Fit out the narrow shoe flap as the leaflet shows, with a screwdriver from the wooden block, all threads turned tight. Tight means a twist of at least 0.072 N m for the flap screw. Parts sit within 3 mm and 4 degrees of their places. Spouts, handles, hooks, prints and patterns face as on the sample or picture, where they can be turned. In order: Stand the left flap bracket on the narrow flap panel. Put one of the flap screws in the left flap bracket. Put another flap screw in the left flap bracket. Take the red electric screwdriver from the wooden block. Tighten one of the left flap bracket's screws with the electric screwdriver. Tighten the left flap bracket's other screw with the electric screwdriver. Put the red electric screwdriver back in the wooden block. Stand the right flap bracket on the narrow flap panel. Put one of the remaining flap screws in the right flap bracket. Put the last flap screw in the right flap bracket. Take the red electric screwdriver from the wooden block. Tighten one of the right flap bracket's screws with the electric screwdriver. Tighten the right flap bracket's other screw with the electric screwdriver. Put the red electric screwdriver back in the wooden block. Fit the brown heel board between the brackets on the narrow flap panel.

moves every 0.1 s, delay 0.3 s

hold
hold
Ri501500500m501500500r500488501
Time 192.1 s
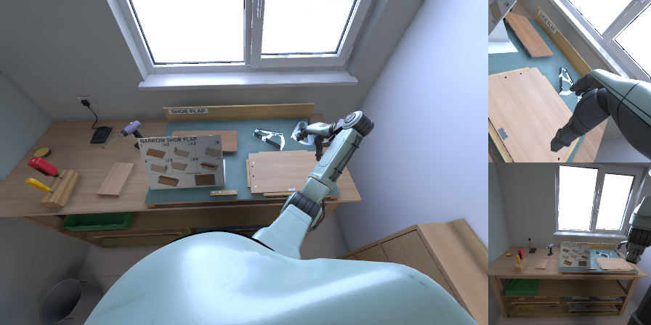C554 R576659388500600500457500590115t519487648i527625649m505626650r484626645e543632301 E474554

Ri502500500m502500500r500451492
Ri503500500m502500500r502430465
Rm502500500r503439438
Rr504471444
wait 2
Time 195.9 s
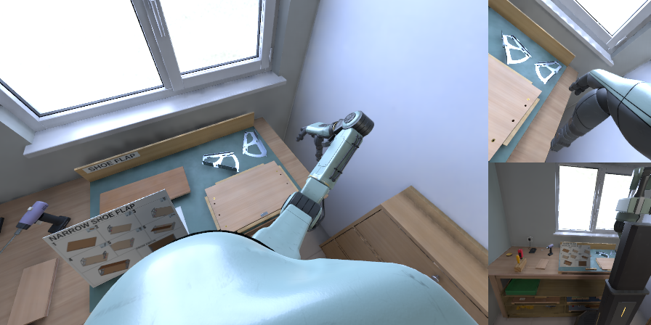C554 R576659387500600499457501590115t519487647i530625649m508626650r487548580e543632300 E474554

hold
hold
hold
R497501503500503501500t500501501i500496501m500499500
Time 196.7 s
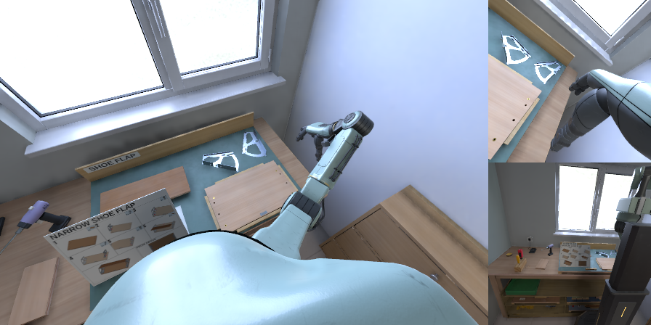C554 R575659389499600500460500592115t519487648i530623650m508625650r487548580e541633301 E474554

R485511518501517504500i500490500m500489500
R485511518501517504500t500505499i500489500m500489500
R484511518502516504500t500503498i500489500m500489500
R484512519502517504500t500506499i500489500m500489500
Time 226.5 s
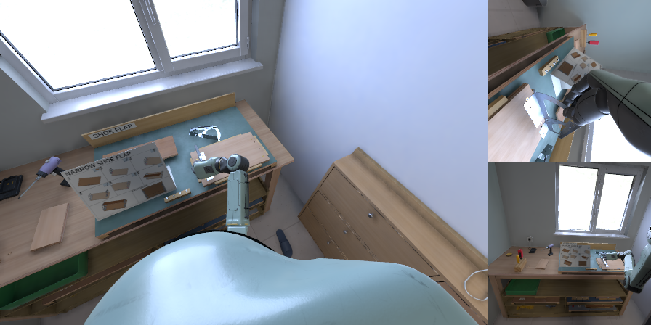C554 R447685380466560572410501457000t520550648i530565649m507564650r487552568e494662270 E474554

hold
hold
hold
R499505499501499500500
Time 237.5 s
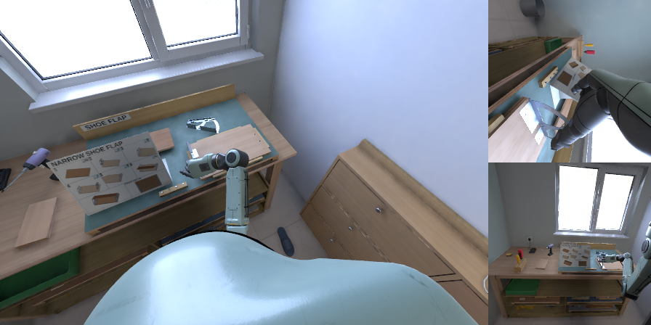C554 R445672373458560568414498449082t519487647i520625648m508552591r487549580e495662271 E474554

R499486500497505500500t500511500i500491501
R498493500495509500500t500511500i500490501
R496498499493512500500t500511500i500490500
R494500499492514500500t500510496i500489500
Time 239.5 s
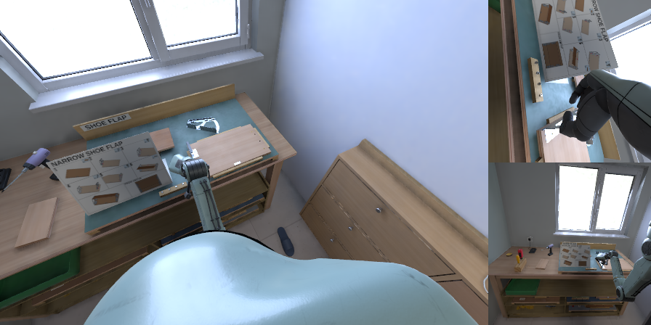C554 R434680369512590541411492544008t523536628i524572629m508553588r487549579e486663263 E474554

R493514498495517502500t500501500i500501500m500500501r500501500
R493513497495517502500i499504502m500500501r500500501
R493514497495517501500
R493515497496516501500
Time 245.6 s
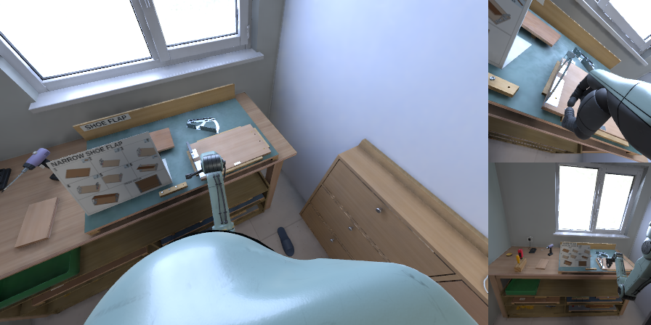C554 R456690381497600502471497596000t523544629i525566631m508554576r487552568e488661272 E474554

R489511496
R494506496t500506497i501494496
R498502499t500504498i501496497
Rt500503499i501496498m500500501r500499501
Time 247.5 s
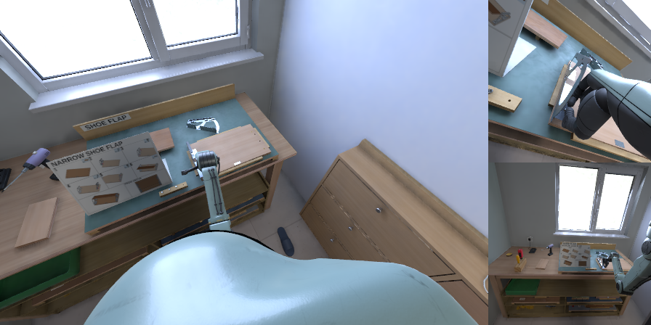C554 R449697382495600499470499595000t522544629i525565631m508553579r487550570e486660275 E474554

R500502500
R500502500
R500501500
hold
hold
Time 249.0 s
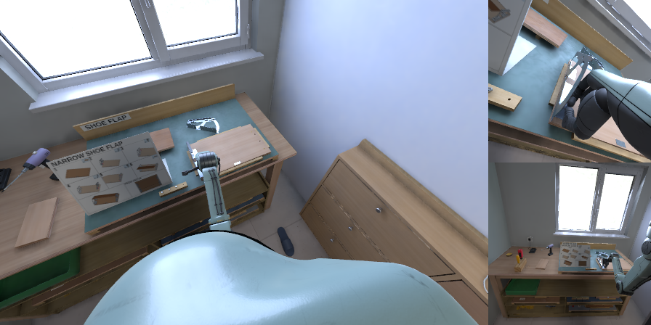C554 R449698382495600499470499595000t522544629i525565631m508553579r487550570e487660274 E474554

hold
hold
R500501500
R500502500
hold
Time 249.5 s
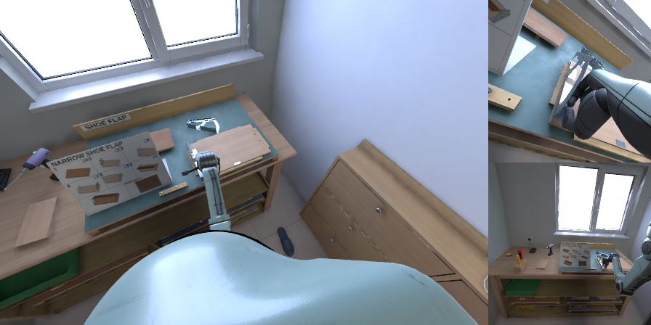C554 R449698382495600499470499595000t522544629i525565631m508553579r487550570e486660274 E474554

Rt501504498i500497499m500500501
hold
hold
hold
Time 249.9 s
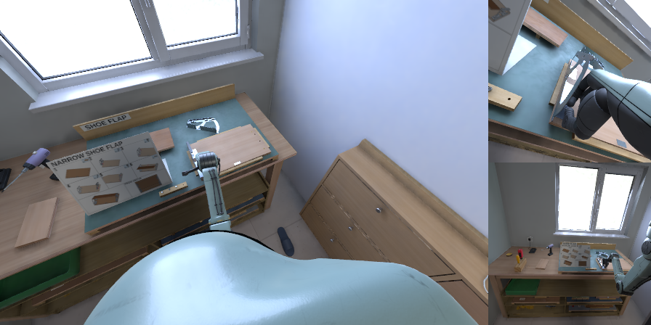C554 R449698382495600499470499595000t522544630i525565631m508553579r487550570e487660274 E474554

hold
hold
R499500500
hold
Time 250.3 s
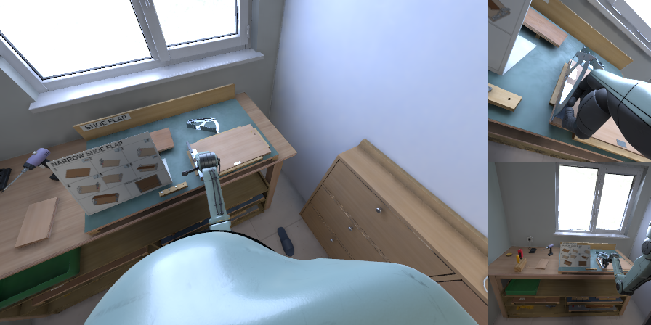C554 R449698382495600499470499595000t523544629i525565631m508553580r487550570e487660274 E474554

R499500499
R499500499
R499501500
hold
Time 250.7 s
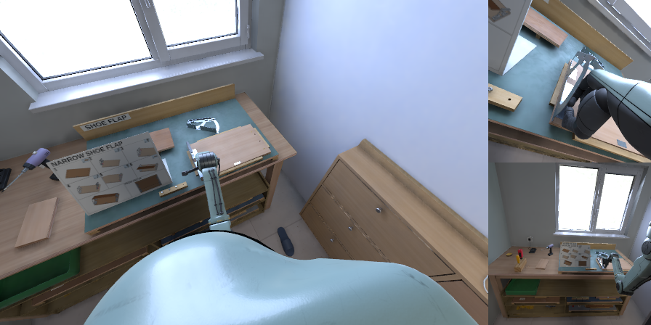C554 R449698382495600499470499595000t523544629i525565631m508553580r487550570e486660274 E474554

hold
R500501500
hold
hold
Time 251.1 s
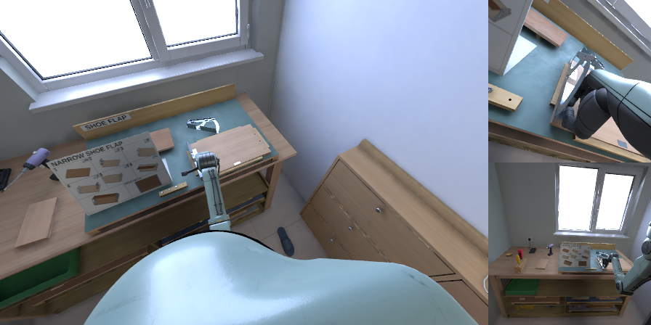C554 R448699382495600499470499595000t523544629i525565631m508553580r487550570e486660274 E474554

Ri501497498r500500501
Rt500499501i500499499
Rt500497501i500501500
Rt500496501
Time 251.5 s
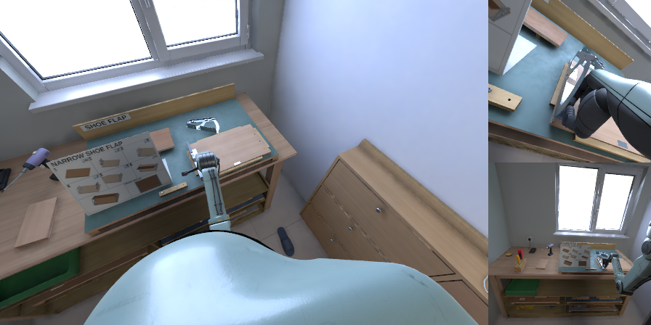C554 R448699383495600499470499595000t523547628i525565631m508553580r487550571e486660274 E474554

Ri500501500
Rt500497501i500502500
Rt500496500i500504499
Rt499493500i499508499m500500503r500499502
Rm500499506r500499505
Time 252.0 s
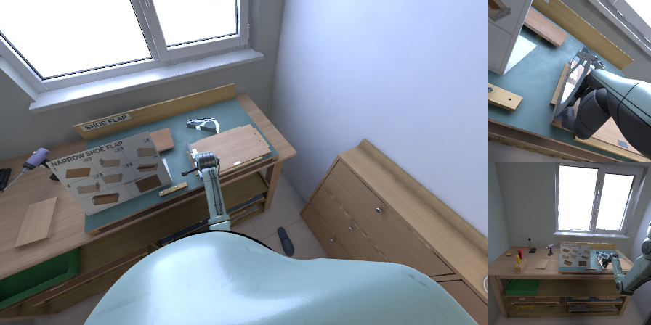C554 R448699382495600499470499595000t523544629i525567632m508553580r487550571e486660274 E474554

Rt499498500m500500507r500499506
Rm500500506r500499505
Rt500501500r500499503
Rm500500502r500500502
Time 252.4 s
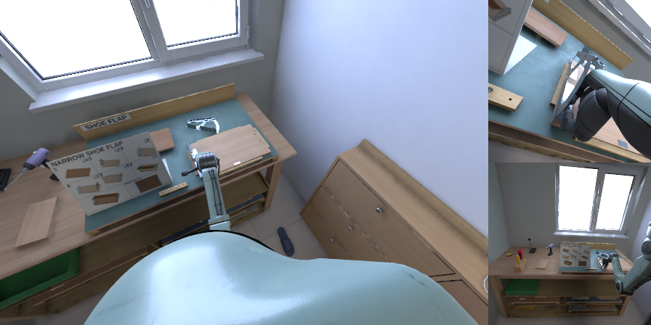C554 R448699382495600499470499595007t522537629i524574631m508552584r487549575e486660274 E474554

hold
Rm500500501
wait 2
R500498500
R500497499
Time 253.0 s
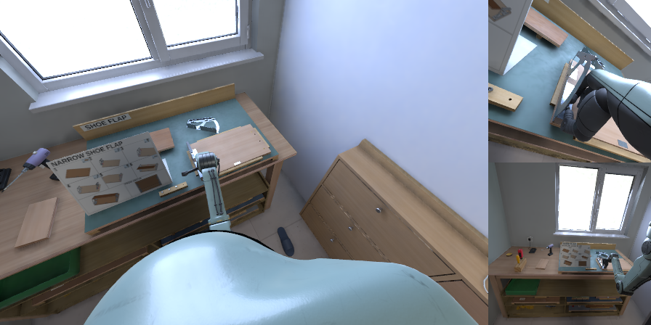C554 R448699382495600499470499595007t522538629i524575631m508552589r487549579e486660274 E474554

R500495500
R500494500
R503495502
R507497503
R508498504
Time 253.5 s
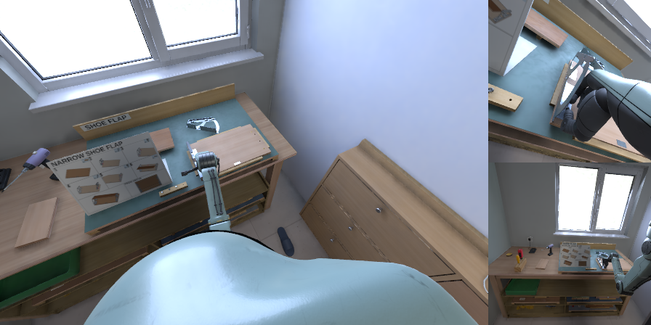C554 R448697382495600499470499595007t522538629i524575631m508552589r487549579e486660275 E474554

R506498503
R503499501
hold
R500500500
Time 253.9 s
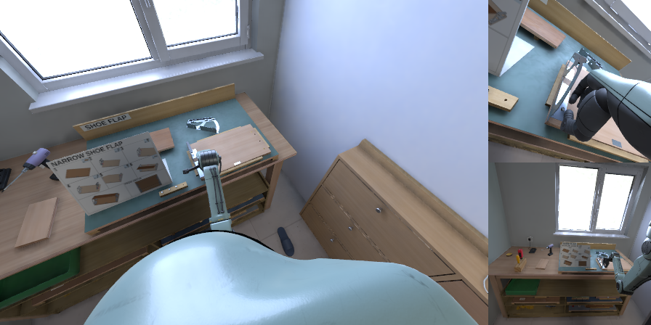C554 R451696384495600499470499595007t522538629i524575631m508552589r487549579e487660276 E474554

hold
hold
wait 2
R500490500
R501479499
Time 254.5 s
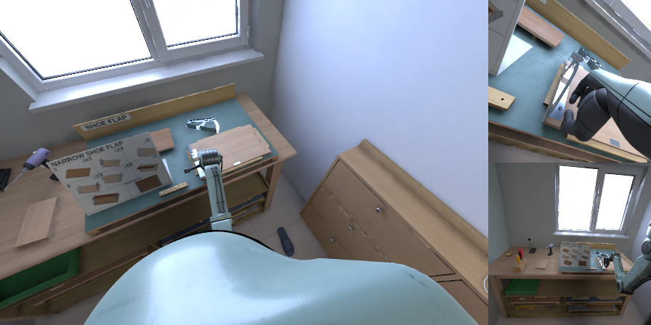C554 R451696384495600499470499595007t522538629i524575631m508552589r487549579e487660276 E474554

R506470498499500503500
R510466493498500506500
R507465480499498506500
R499468466500495504500
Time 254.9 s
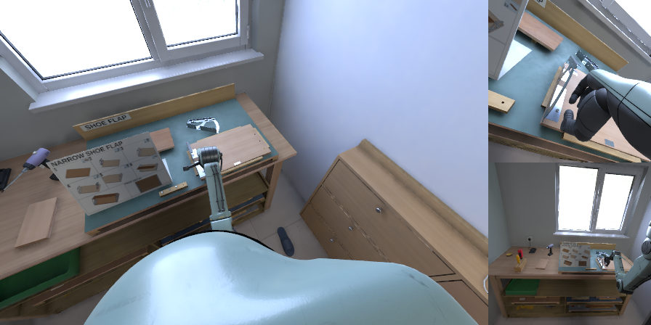C554 R453687383493600499470499595007t522538629i524575631m508552589r487549579e487659277 E474554

R484479459500492503500
R470490461500491502500
R459503471499493501500
R452513481498494501500
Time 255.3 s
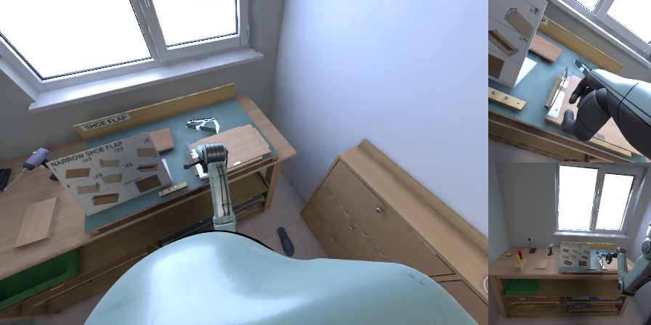C554 R451674371486599498464496593007t522538629i524575631m508552589r487549579e489661272 E474554

R453522490498496501500
R458530496497498500500
R469536501
R480537504498501501500
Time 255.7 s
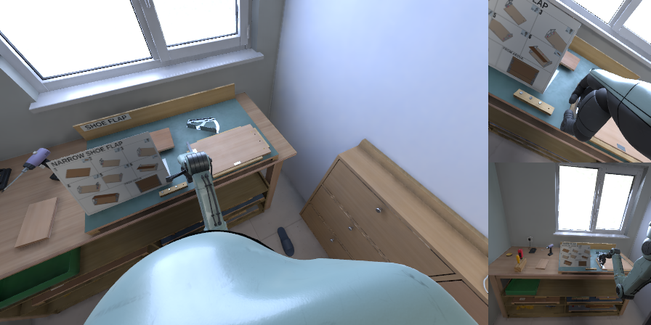C554 R432679361486599496456497590007t522538629i524575631m508552589r487549579e485662267 E474554

R489531503
R494521502500501501500
R497511500500501501500
hold
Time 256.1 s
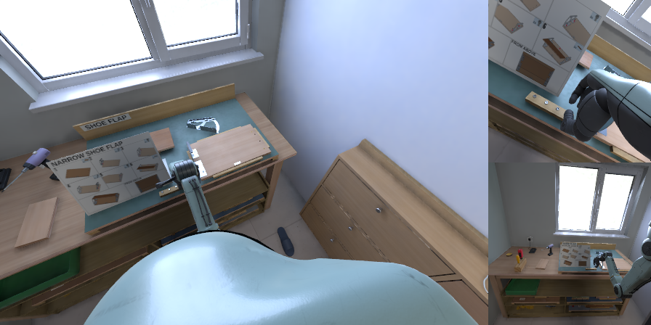C554 R421694362486599492456501590007t522538629i524575631m508552589r487549579e483662267 E474554

hold
hold
hold
hold
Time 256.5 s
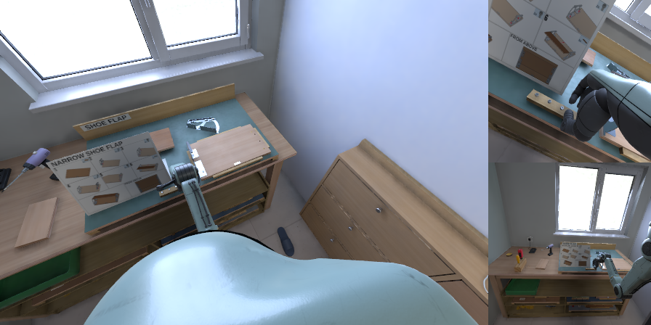C554 R420697362485598492456500590007t522538629i524575631m508552589r487549579e483662266 E474554

hold
R496502498
R492505496
R492508496
R494508497
R497505498
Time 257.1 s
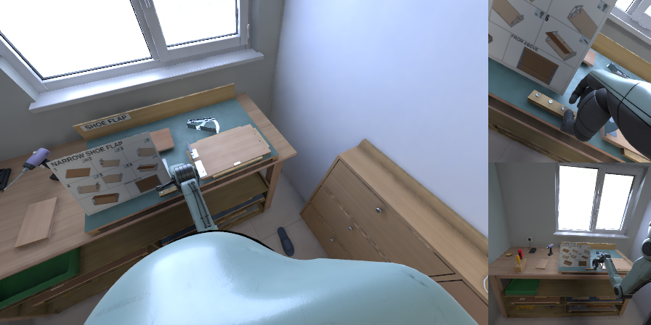C554 R419698361485599492456500590007t522538629i524575631m508552589r487549579e483662266 E474554

hold
hold
R500500500
hold
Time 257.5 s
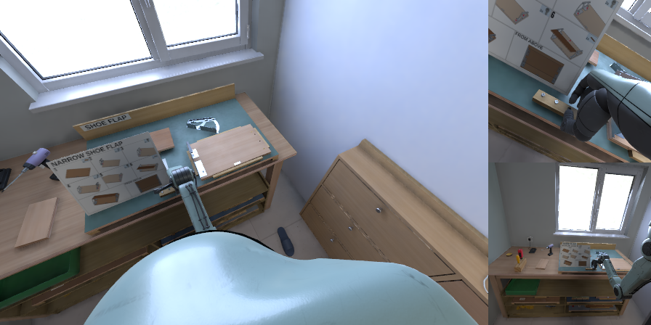C554 R417700360485599492456500590007t522538629i524575631m508552589r487549579e483662265 E474554

hold
Rt500501500i500498500
Rt500504500i501495500
hold
Rt500504500i501495500
Rt500503500i500495500
Rt500503500i500495500
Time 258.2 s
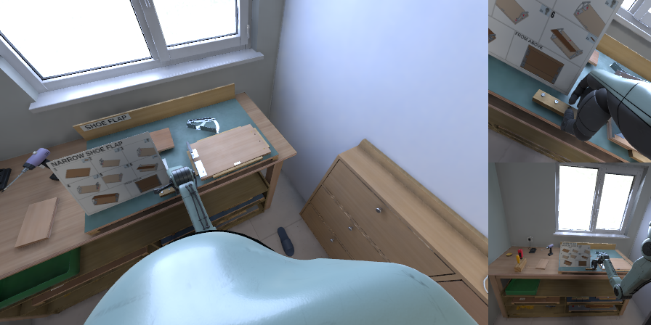C554 R417700360485598492456500590002t522541629i524571631m508552589r487549579e483662265 E474554

Rt500503500i500495500
Rt500504500i501495500
Rt500500499i500499499
Rt501503497i501497497m500500499r500500499
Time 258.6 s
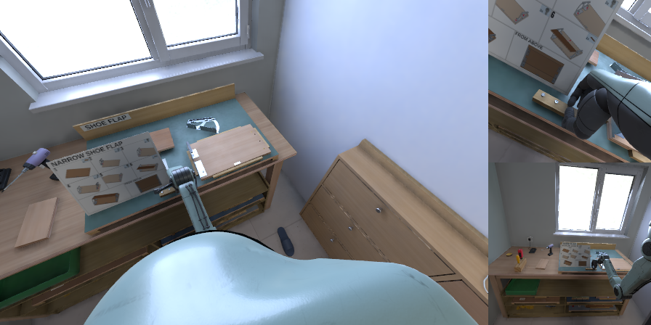C554 R417700360485598492456500590000t522544629i525566631m508552589r487549579e483662265 E474554

Rt501506496i501495496m500500496r500500496
Ri501494496
Rt501507497m500500496r500500496
Rm500500496r500500497
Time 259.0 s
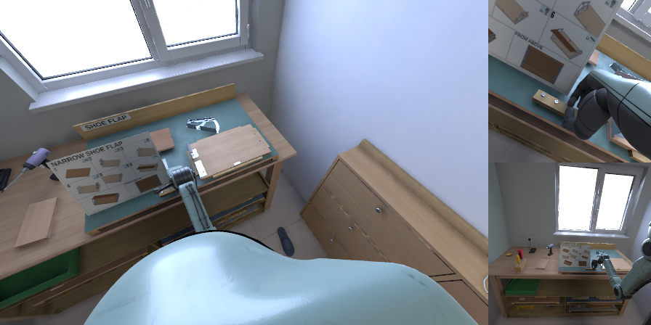C554 R417700360485598492456500590000t522544629i525566631m508552588r487549578e483662265 E474554

Rm500500496r500500497
Rm500500496r500501497
hold
R500499500m500500496r500501497
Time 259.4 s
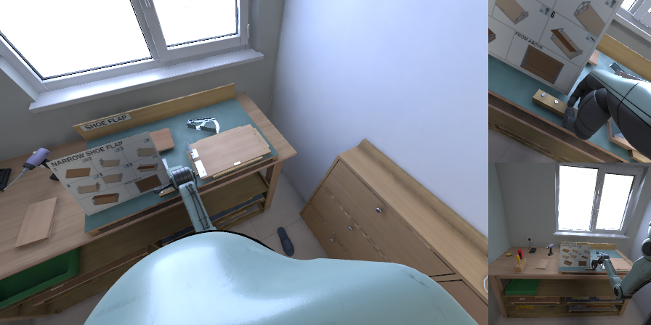C554 R417700360485598492456500590000t522544629i525566631m508552583r487549573e483662265 E474554

R500496500
R500492500m500500497r500501497
R500490500m500501498
R500489501
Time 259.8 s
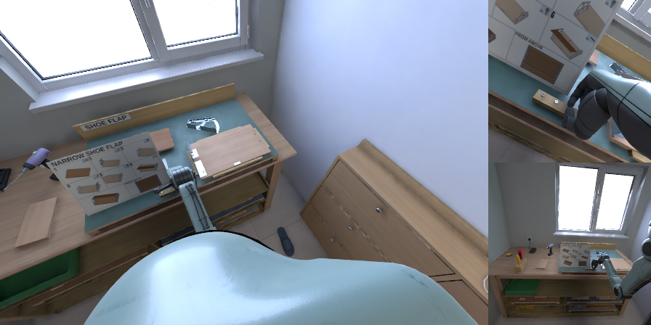C554 R417699360485598492456500590000t522544629i525566631m508553578r487550570e483662266 E474554

R500485505500499500500m500501499r500501499
R499480512500498500500
R499476523501498500500
R500473534
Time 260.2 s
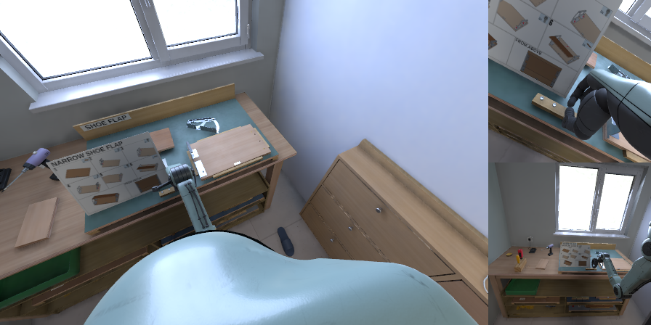C554 R417694361485599492456500590000t522544629i525566631m508554576r487551568e482662267 E474554

R502473542502500500500
R503474545
R506476546502501500500
R509477546503501500500
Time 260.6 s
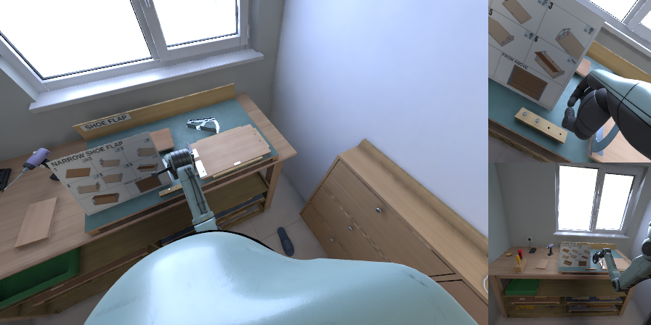C554 R417683375485599494454498589000t522544629i525566631m508554576r487552567e478657281 E474554

R514480547
R517485547502501501500
R522493546
R526502543501501500500
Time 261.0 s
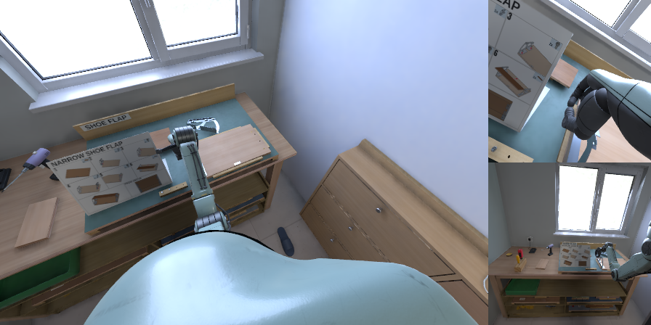C554 R421673396485599496455496589000t522544629i525566631m508554576r487552567e475647298 E474554

R528516538501502500500
R528528530500502500500
R524537520499502499500
R518540512499501499500
